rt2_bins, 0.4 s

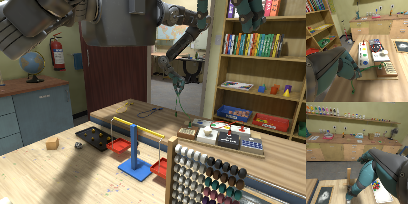R 616 -205 565, 10 44 -89, 98 -19 1, 96, tips 15 -12 123, 21 106 124, 4 106 125, -13 107 122. L 64 352 207, 29 -33 -90, -74 -67 1, 0, tips 15 -39 125, 16 -53 126, 7 -45 63, -11 -43 55. Base. Camera 801 -549 539, -69 64 -33, 68 74 2

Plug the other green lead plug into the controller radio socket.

0 128 128 128 128 128 128 0 128 128 128 128 128 128 128 128 128 128 128 128 126 128 126 128 128 129 255 128 128 128 128 128 128 128 128 128 128 128 128 128 128 128
